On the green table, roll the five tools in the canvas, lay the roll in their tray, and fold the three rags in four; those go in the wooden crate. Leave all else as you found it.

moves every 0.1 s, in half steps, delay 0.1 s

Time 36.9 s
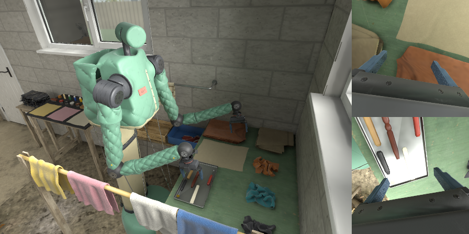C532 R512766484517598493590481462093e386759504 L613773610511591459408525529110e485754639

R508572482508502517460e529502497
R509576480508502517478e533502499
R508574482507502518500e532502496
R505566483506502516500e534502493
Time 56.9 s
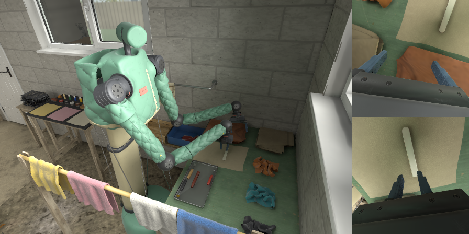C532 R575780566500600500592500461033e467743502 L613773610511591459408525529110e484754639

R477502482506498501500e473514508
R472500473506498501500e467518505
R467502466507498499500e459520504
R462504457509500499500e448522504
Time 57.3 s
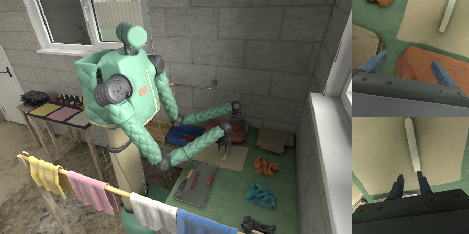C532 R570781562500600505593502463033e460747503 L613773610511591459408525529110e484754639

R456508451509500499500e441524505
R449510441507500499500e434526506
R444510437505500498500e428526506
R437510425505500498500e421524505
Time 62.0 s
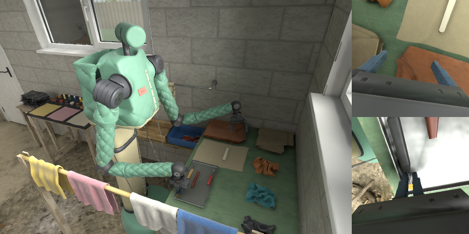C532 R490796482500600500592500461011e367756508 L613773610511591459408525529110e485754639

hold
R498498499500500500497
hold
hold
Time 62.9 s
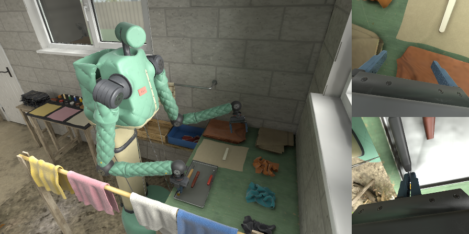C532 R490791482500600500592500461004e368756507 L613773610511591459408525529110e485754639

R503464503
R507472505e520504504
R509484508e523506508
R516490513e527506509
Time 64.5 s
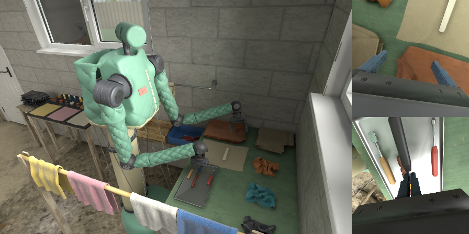C532 R528783518499600500592501461004e406759523 L613773610511591459408525529110e485754639

R580496582e588496492
R583494581e594494475
R578496577e597490468
R576496576e601486452
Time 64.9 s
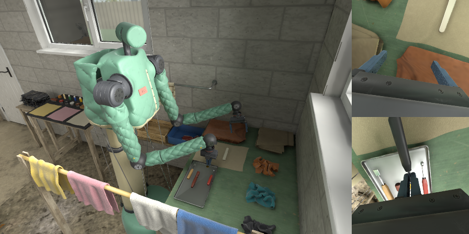C532 R543783533499600499592500461004e420759521 L613773610511591460408525529110e485754639

R574496575e603480457
R571494572e604476462
R566496570e600472465
R562496564e598468464
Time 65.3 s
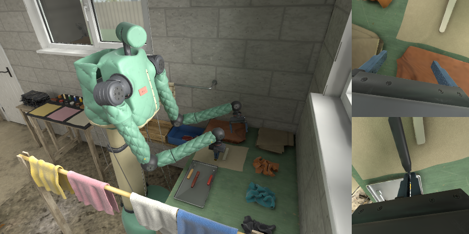C532 R561783550499600499592500461004e444754511 L613773610511591460408524529110e484754639

R554496556e587466479
R550496552e582466487
R542508544e569470491
R537520540e556474507
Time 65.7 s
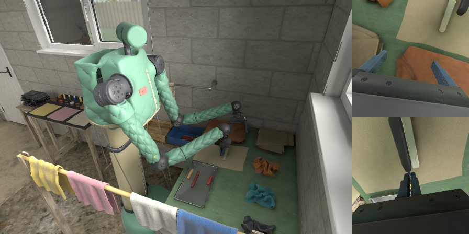C532 R572783561500600499592500461004e460747507 L613773610511591460408525529110e484754639

R531534535e546476513
R527538533e549474502
R516524518e538480492
R505506504
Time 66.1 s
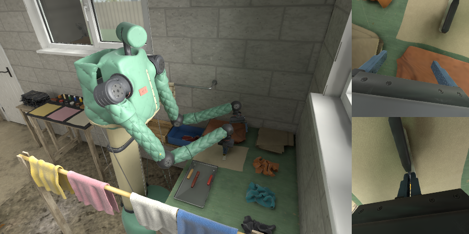C532 R578791568499600500592500461004e467744507 L613773610511591459408525529110e484754639

hold
hold
R498496499
hold
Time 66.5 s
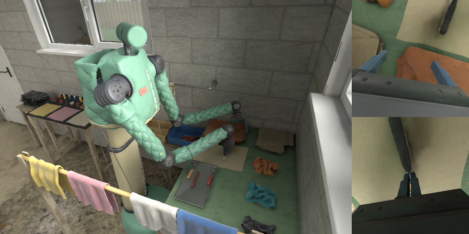C532 R578791568500600500592500461004e467744507 L613773610511591460408525529110e484754639

R498502499
R498508499
R498514499
R498518499
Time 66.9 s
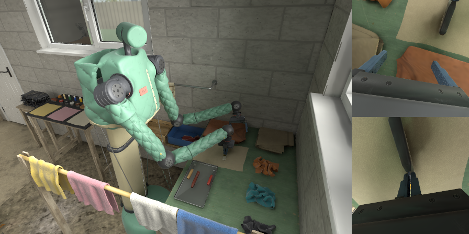C532 R578793568500600500592500461004e467744507 L613773610511591459408525529110e484754639

R498514499
hold
hold
hold
hold
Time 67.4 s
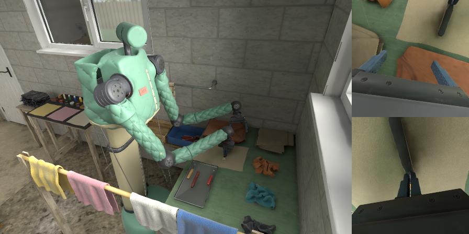C532 R578795568500600500592500461004e467744507 L613773610511591459408525529110e484754639

R496496498500500500514
hold
hold
hold
hold
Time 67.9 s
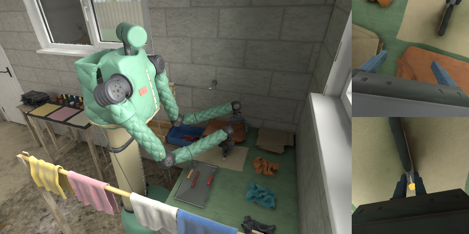C532 R578795568500600500592500461018e467744507 L613773610511591459408525529110e484754639

hold
R498474499501500498516
R496450498
R492440494500500500500
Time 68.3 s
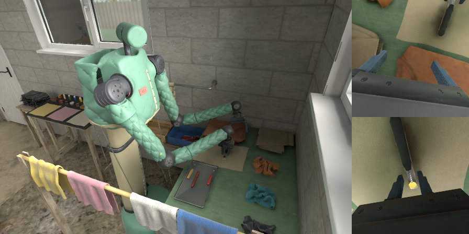C532 R578790568500600500592500461034e467744506 L613773610511591459408525529110e484754639

R486446487
R477452477
R472460473
R479476478
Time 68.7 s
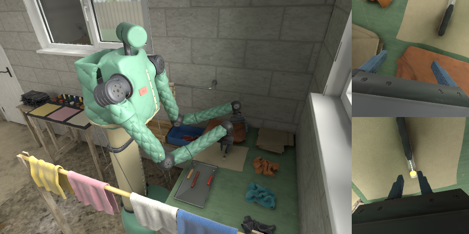C532 R575782565500600500592500461034e466744504 L613773610511591459408525529110e484754639

R491490492
hold
hold
hold
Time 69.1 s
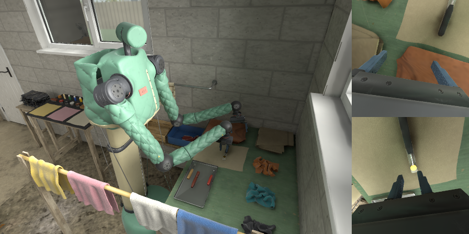C532 R574780563500600500592500461034e465745502 L613773610511591459408525529110e484754639

hold
R494498498
R489500495
R480502491e487506505
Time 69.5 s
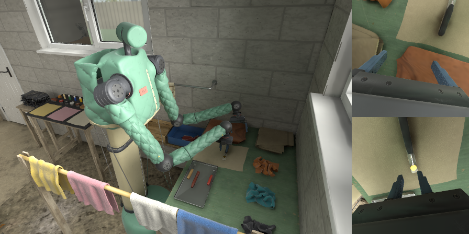C532 R573780563500600500592500461034e464745501 L613773610511591459408525529110e484754639

R471504486503498499500e473512506
R463506480504498500500e463518506
R456506475e455522504
R447508471503500499500e444524504
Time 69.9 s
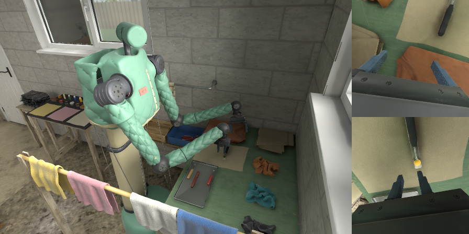C532 R566782559500600502592501462034e455750502 L613773610511591459408525529110e484754639

R440508468503498499500e435524505
R433510458504500500500e426526505
R427512453e420526505
R422510449e415524505
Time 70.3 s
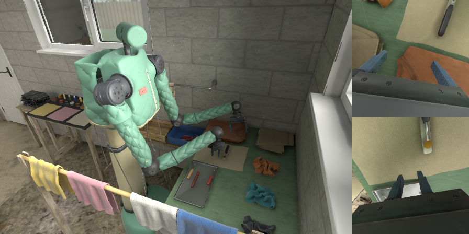C532 R553784551500600505593501462034e438756502 L613773610511591459408525529110e484754639

R418508447e411520505
R415506444e409516504
R413504443498500499500e409514504
R416502442e413510504
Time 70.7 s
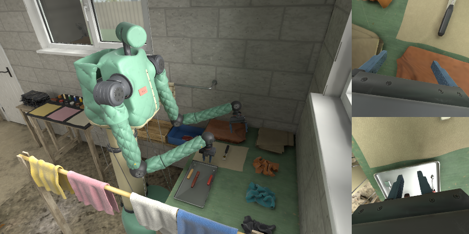C532 R536786540501600505593501462034e417759503 L613773610511591459408525529110e484754639

R418500443497500501500e417506506
R422496449496502500500e424502504
R427496453e431500503
R435496459496500500500e442500503
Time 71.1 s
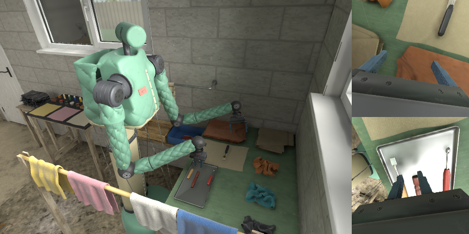C532 R520786529501600503592500461034e399760504 L613773610511591459408525529110e485754639

R444494463495500502500e453498504
R454494469e464498502
R466494479e476498500
R478498486e488498502
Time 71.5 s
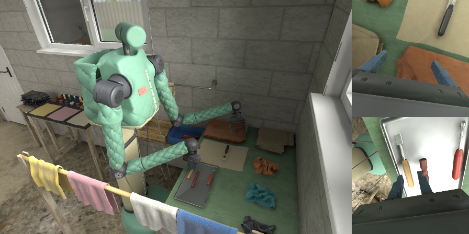C532 R511785523500600501592500461034e390760504 L613773610511591459408525529110e485754639

R490498493
hold
hold
hold
R500512504
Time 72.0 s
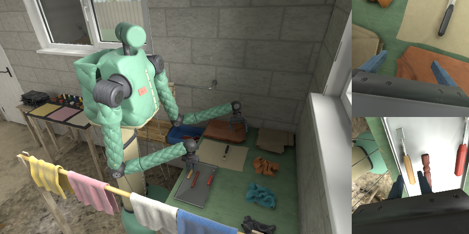C532 R509785522500600500592500461034e388759504 L613773610511591459408525529110e485754639

R501526507
R501532507
R500528504
R499524502
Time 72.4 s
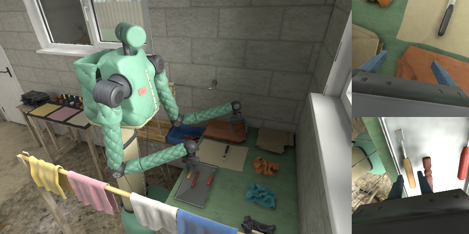C532 R510789523500600500592500461034e387759505 L613773610511591459408525529110e485754639

R497520501
R498518499
R498516499
R498510499
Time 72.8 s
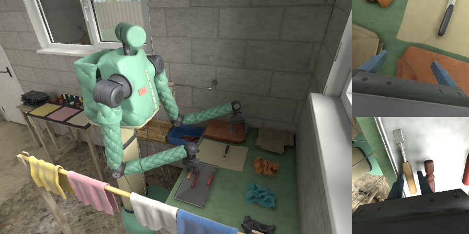C532 R510794524500600500592500461034e387759504 L613773610511591459408525529110e485754639

hold
hold
hold
R498496499498500499495
hold
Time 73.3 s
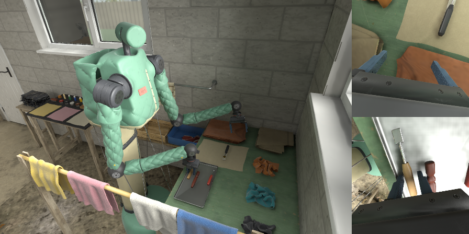C532 R510796524500600500592500461034e387759504 L613773610511591459408525529110e485754639

R498498499500500500500
R496498498502500501495
hold
R498498499500500500495
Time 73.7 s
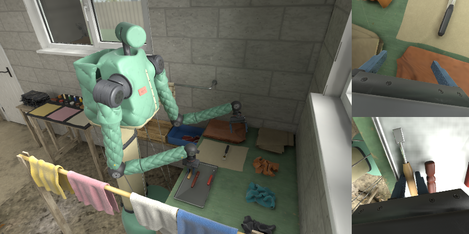C532 R510796524500600500592500461024e387759504 L613773610511591459408525529110e485754639

hold
R498498499500500500495
hold
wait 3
R500474500
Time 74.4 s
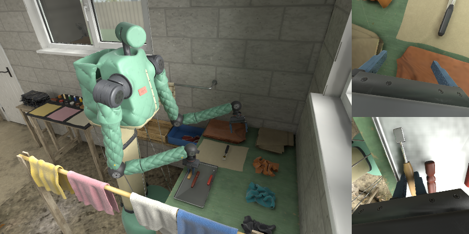C532 R510796524500600500592501461019e387759504 L613773610511591459408525529110e485754639

R503452503e518502510
R506448507e523502512
R509458510e528504512
R518472514e534504512
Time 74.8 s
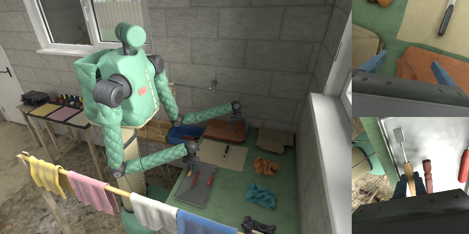C532 R511789525500600500592500461019e389760506 L613773610511591459408525529110e485754639

R528486521
R542492529
R557492540
R571492548
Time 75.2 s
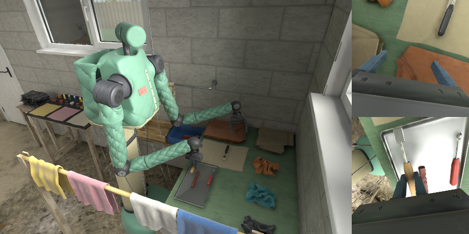C532 R517785529499600500592501461019e396760509 L613773610511591460408525529110e485754639

R578492556
R588492559e598492546
R591492563e599488549
R593492566e610484523
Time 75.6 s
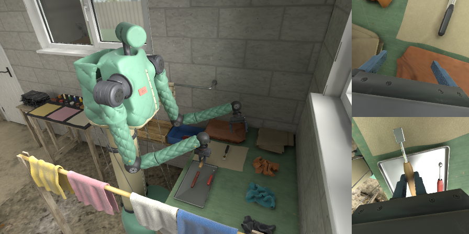C532 R536784542499600500592501461019e419759519 L613773610511591460408525529110e485754639

R591494563e617480476
R586494559e623476446
R581494554501500498500e626468439
R570496550e609468460 L496496498
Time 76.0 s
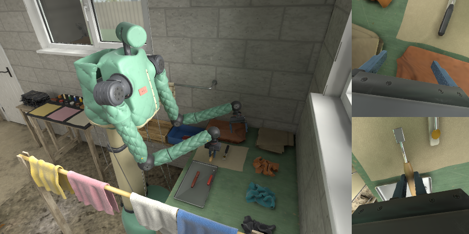C532 R553784554499600499592500461019e436756514 L613773610511591459408525529110e484754639

R557498544e590466478
R545506543e575470489
R540514539e563472501
R530524531e552478501
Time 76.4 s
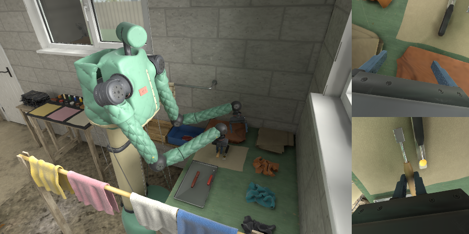C532 R568785565500600499592500461019e457748508 L613773610511591460408525529110e484754639

R524528521e546480489
R512528507e531486489
R502522501
R496518498
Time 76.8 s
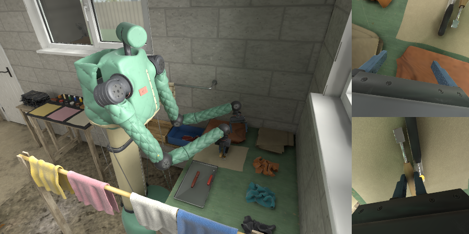C532 R572791568500600500592500461019e462746506 L613773610511591460408524529110e484754639

R496516498
R498514499
R498512499
R498506499
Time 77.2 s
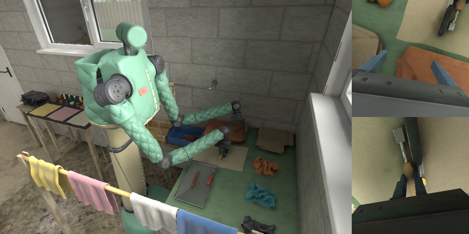C532 R572795568500600500592500461019e462747506 L613773610511591459408525529110e484754639

hold
hold
hold
R496496498500500500510
R496496498500500500506
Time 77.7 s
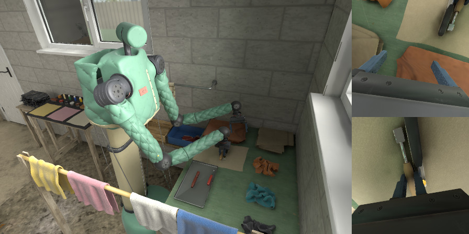C532 R572796568500600500592500461019e462747506 L613773610511591459408525529110e484754639

hold
hold
R498498499
hold
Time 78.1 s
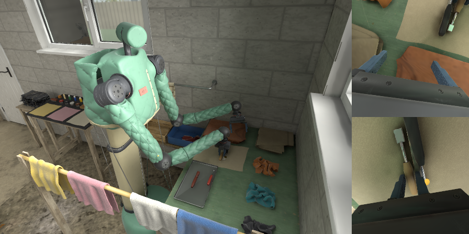C532 R572796568500600500592500461025e462747506 L613773610511591459408525529110e484754639

hold
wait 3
R498484499
R498472499
R498464499
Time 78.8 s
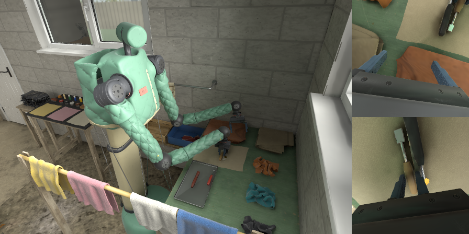C532 R572793568500600500592500461025e462746506 L613773610511591459408525529110e484754639

R496464498
R494462493
R490460487
R486460477
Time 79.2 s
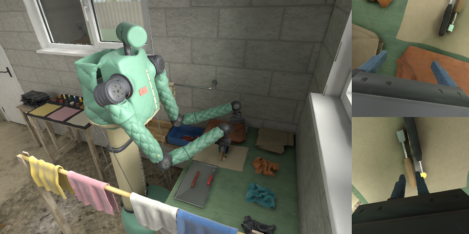C532 R571787568500600500592500461025e462746505 L613773610511591459408525529110e484754639

R483460473
R486474481
R492488492
hold
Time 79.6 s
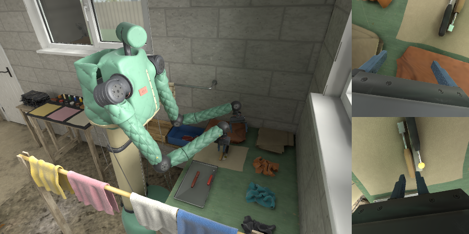C532 R569781564500600500592500461025e461747502 L613773610511591459408525529110e484754639

hold
R497498497
R492498483e496502500
R484502462503500499500e477510497
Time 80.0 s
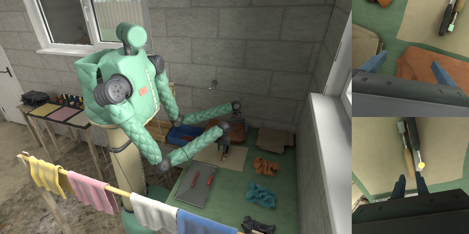C532 R569781563500600500592500461025e460747501 L613773610511591459408525529110e484754639

R471506440e457518493
R461508418503500499500e439524489
R450510398e427528488
R444512387e421526486
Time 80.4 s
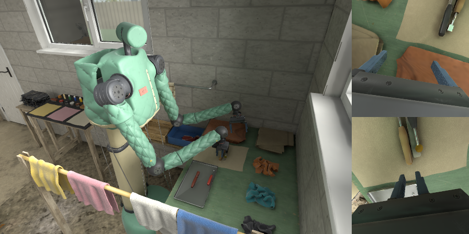C532 R563783550500600502592500461025e451751500 L613773610511591459408525529110e484754639

R439512384e419524487
R440510391497500501500e427518488
R447508412e443512491
R461504438496500500500e464506493
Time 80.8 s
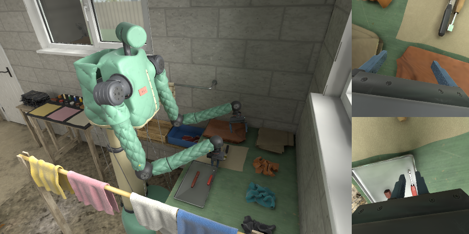C532 R550786525500600501592501461025e429757496 L613773610511591459408525529110e484754639

R479502467e486502496
R492498488e503500499
hold
hold
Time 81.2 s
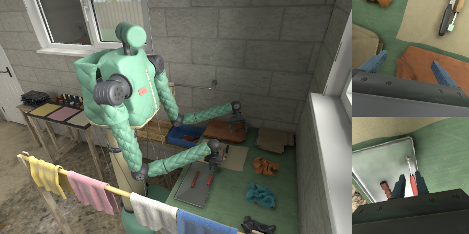C532 R547786521500600500592500461025e426758495 L613773610511591459408525529110e484754639

hold
R496504498500500500495
R497512497
R497518497500500500496
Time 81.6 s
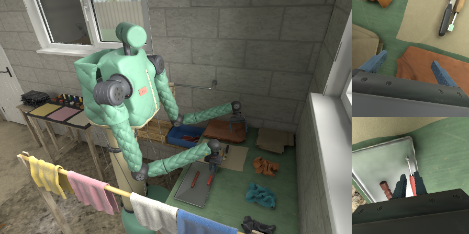C532 R547787521500600500592500461020e426758495 L613773610511591459408525529110e484754639

R497516497
R497516497
R498518499
R498518499
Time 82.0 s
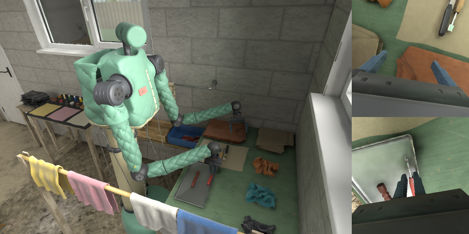C532 R547792520500600500592500461016e425758495 L613773610511591459408525529110e484754639

R498518499
R496518498
R497518501
R498512499
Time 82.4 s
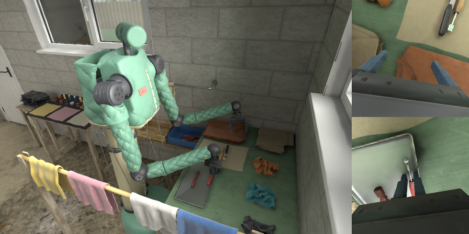C532 R547796520500600500592500461016e425758495 L613773610511591459408525529110e484754639

hold
hold
hold
R496496500500500500493
hold
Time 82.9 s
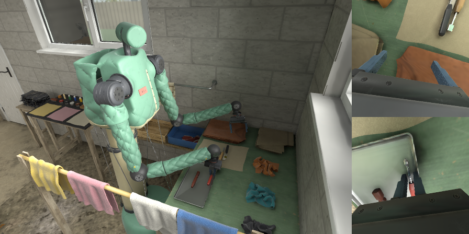C532 R547797520500600500592500461009e424758495 L613773610511591459408525529110e484754639

R498498499500500500497
hold
R498498499501500498497
hold
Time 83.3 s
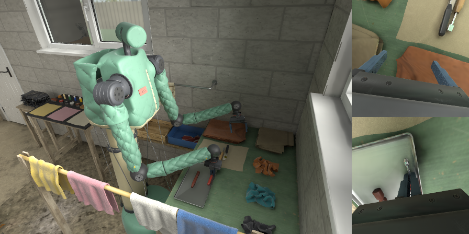C532 R547797520500600499592500461004e425758495 L613773610511591459408525529110e484754639

hold
hold
R498480499
R499464502
R501456503
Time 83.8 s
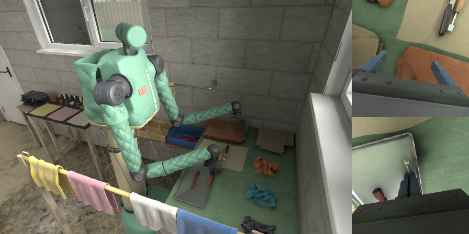C532 R547794520500600500592500461003e425758495 L613773610511591459408525529110e484754639

R501460503
R501466503
R504472506
R508480512
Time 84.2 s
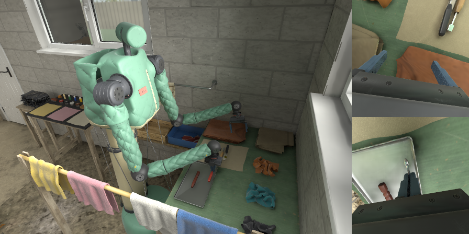C532 R548787521500600500592500461003e427757495 L613773610511591459408525529110e484754639

R515486522
R524488536e540494533
R535488550
R545490563500500500500
